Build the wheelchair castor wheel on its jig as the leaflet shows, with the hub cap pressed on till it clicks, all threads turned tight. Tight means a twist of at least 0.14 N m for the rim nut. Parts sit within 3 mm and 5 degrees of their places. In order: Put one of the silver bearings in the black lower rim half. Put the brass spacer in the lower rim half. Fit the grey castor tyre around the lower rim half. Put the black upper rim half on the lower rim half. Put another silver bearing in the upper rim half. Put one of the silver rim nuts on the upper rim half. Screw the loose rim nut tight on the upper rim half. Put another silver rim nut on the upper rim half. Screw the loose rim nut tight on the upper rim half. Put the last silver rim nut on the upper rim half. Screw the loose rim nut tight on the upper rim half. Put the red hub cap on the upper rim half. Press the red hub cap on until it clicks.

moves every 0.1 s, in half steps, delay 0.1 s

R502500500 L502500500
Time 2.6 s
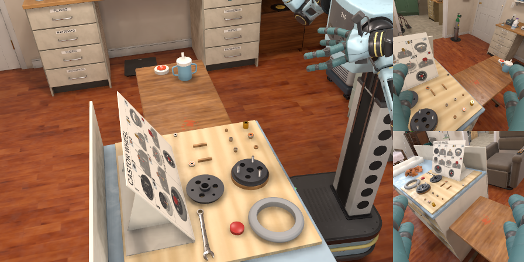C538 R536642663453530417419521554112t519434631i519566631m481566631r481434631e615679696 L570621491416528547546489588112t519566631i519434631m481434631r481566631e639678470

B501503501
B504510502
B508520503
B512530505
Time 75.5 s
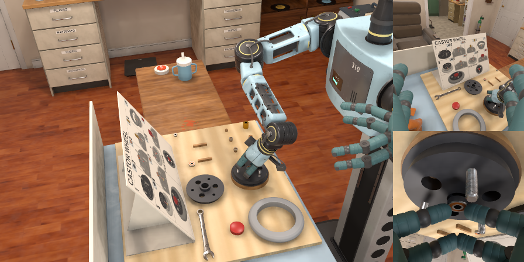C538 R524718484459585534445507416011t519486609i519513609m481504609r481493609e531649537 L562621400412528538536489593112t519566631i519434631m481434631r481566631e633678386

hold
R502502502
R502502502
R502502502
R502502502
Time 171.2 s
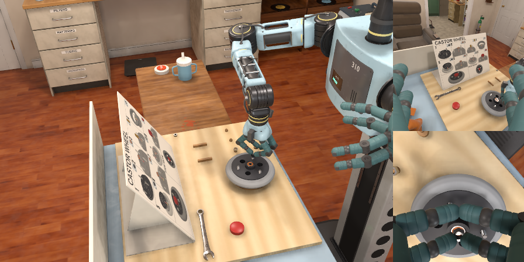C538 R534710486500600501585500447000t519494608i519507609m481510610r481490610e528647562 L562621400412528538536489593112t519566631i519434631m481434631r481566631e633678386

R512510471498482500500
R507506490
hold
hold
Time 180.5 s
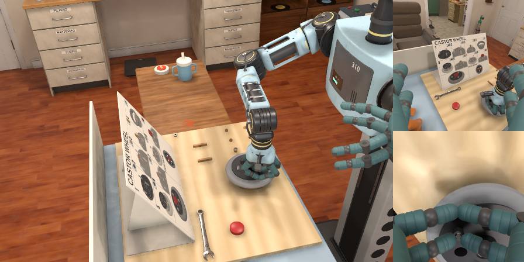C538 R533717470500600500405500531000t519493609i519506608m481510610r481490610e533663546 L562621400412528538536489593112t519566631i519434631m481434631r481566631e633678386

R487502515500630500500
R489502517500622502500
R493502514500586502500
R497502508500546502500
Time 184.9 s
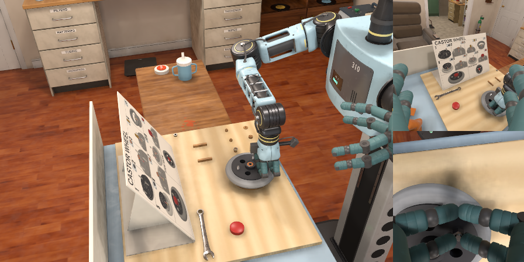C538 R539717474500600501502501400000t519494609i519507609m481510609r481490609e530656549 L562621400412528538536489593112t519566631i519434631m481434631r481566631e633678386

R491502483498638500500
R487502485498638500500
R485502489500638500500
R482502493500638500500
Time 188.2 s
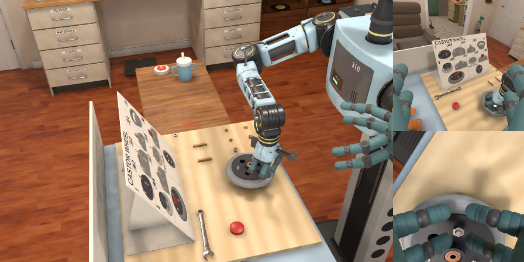C538 R539716472500600500457500410013t519486609i519514609m481515609r481485609e531657548 L562621400412528538536489593112t519566631i519434631m481434631r481566631e633678386

R504506522500368498500
R502510522500374500500
R499506516500412500500
R501504510500454500500
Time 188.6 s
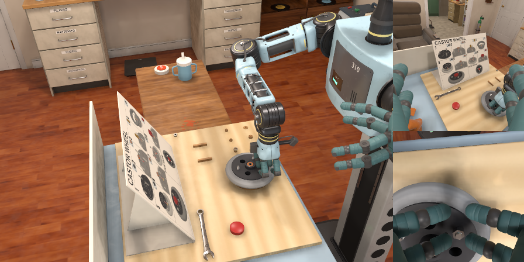C538 R539717475500600500527500404013t519486609i519514609m481515609r481485609e530654551 L562621400412528538536489593112t519566631i519434631m481434631r481566631e633678386

hold
hold
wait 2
R500500502500502500500t500505500i500495500m500495500r500505500
R502500500500506500500
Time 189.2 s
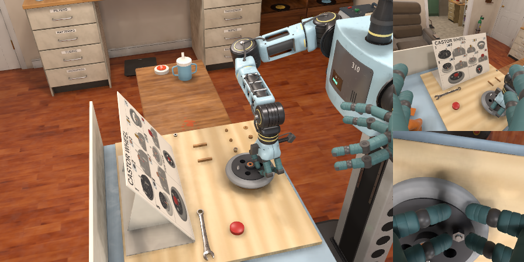C538 R539718476500600500534500406013t519486609i519514609m481515609r481485609e530654551 L562621400412528538536489593112t519566631i519434631m481434631r481566631e633678386

R502500500500508500500t500505500i500495500m500495500r500505500
R502500500500508500500t500505500i500495500m500495500r500505500
R502500500500510500500t500505500i500495500m500500499r500500499
R502502500500520500500t500501499i500499499m500499499r500502499
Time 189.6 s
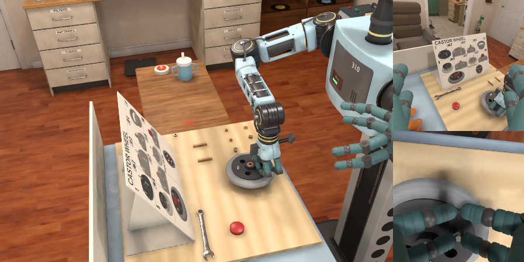C538 R539717475500600500530500405001t519492609i519509609m481510609r481490609e530655551 L562621400412528538536489593112t519566631i519434631m481434631r481566631e633678386

R502502494500554500500t500502497i500496496m500495496r500506496
R503502488500590500500t500500499i500499498m500497499r500503499
R499502484500614500500t500503498i500495496m500493496r500507496e507516482
R497502482500626500500t500500499i500499499m500497498r500503498e507514480
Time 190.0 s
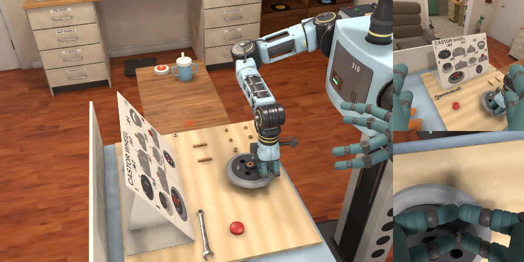C538 R539718474500600500503500400000t519494608i519507608m481510609r481490609e530656550 L562621400412528538536489593112t519566631i519434631m481434631r481566631e633678386

R493502483500630500500t500499500m500497499
R489502485500630500500
R487500487500630500500
R485500491500630500500t500501500
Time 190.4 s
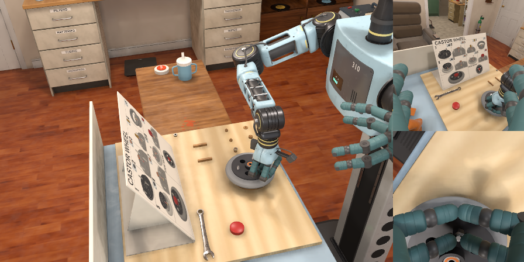C538 R538718471500600501434501425000t519493608i519507608m481509609r481490609e531659547 L562621400412528538536489593112t519566631i519434631m481434631r481566631e633678386

R482502495498630500500t500504498i500495497m500493496r500507496e506516494
R482502497498630502500t500506495i500491493m500489492r500512492e506516498
R482502501500628502500t500503498i500495497m500492495r500508495
R482502505500628500500t500499500i500501500m500497498r500503498
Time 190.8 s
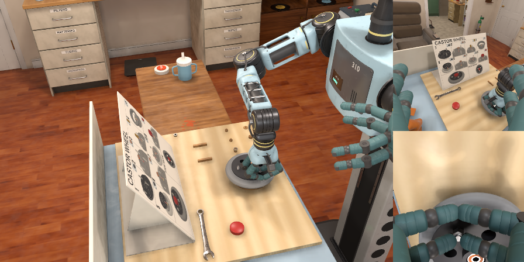C538 R535718469501600500400501493000t519494608i519505607m481509609r481490609e533662546 L562621400412528538536489593112t519566631i519434631m481434631r481566631e633678386

R483502509500628500500
R483502513500630502500t500499500i500501500
R487500515500630502500e509522513
R489500517500622502500t500503498i500496497m500493496r500507496e509520513
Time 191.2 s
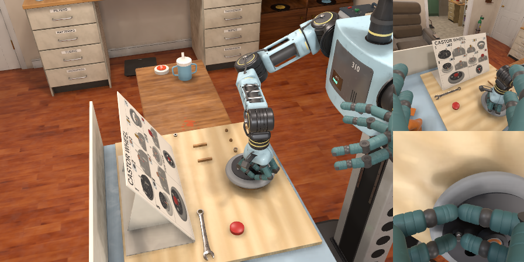C538 R532718470501600500423500564000t519493608i519507608m481510609r481490609e534666547 L562621400412528538536489593112t519566631i519434631m481434631r481566631e633678386

R493500514500586500500t500506496i500491493m500488492r500511492e505514510
R497500508500546500500t500507495i500490492m500487490r500513490
Rt500503498i500495497m500491494r500509494
Rt500499501i500501501m500496498r500504498
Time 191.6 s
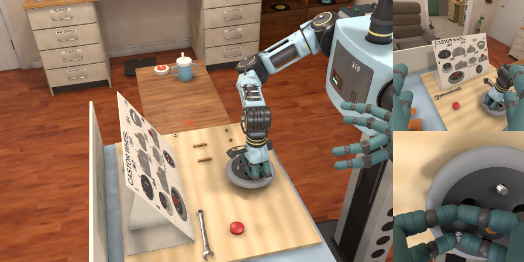C538 R530718473500600500469500595000t519494607i519505606m481510609r481490609e536669549 L562621400412528538536489593112t519566631i519434631m481434631r481566631e633678386

Rt500498501i500503501m500497498r500503498
hold
Rt500498500m500498498r500502498
R500498500t500496500i500504500m500500499r500499499
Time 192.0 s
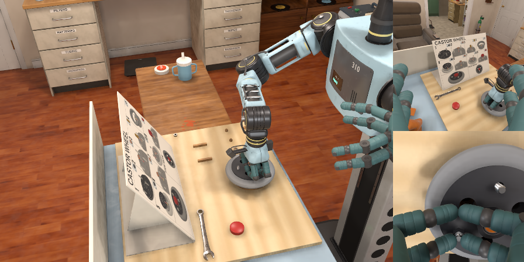C538 R530718473500600500471500596000t519492608i519508608m481510609r481490609e536669549 L562621400412528538536489593112t519566631i519434631m481434631r481566631e633678386

R502494498500476502500t500494501i500506501m500504500r500496500
R507488492500434502500t500494501i500507501m500505500r500495500
R513486489500396500500r500496501
R515490487500374500500t500499500i500502500m500502500
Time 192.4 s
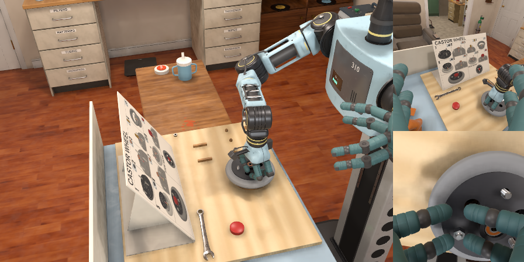C538 R531717471500600500451500587012t519486609i519514609m481513609r481487609e535668548 L562621400412528538536489593112t519566631i519434631m481434631r481566631e633678386

R517496489500368500500e489470489
R519498493498368500500
R522498498498368498500
R524498502500368498500
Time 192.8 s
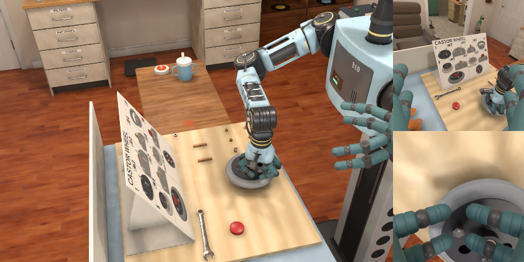C538 R533716469500600500404500527013t519485609i519515609m481515609r481486609e533664546 L562621400412528538536489593112t519566631i519434631m481434631r481566631e633678386

R522498504500366500500
R522500508500366500500e492478501
R519500513500368500500e490474505
R517500517500368500500
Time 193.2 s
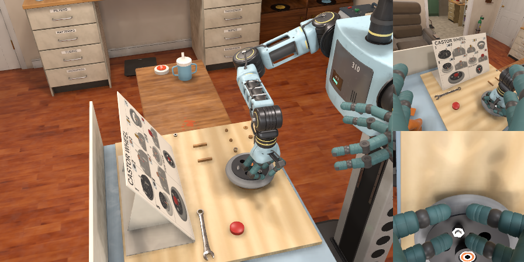C538 R537716470500600500414500450013t519485609i519515609m481515609r481486609e532661546 L562621400412528538536489593112t519566631i519434631m481434631r481566631e633678386

R515500521500368500500
R511502521500368498500
R506506523500366500500
R502508522500366500500
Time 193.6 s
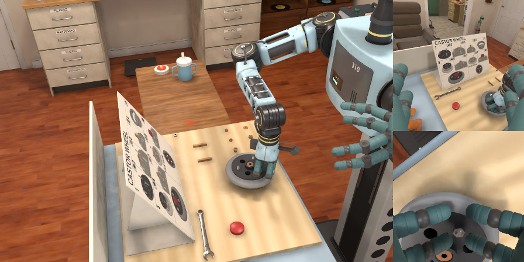C538 R539716473500600500475500403013t519485609i519515609m481515609r481486609e531657548 L562621400412528538536489593112t519566631i519434631m481434631r481566631e633678386

R501508520500390500500
R501504512500434500500
hold
hold
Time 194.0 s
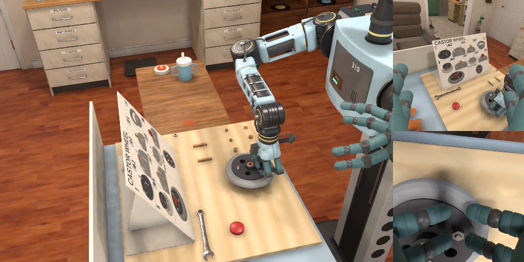C538 R539717475500600500532500405013t519485609i519515609m481515609r481486609e530655551 L562621400412528538536489593112t519566631i519434631m481434631r481566631e633678386

hold
hold
R500500502500502500500t500505500i500496500m500495500r500505500
R500502502500506500500
R502502502500508500500t500505500i500496500m500495500r500505499e498492496
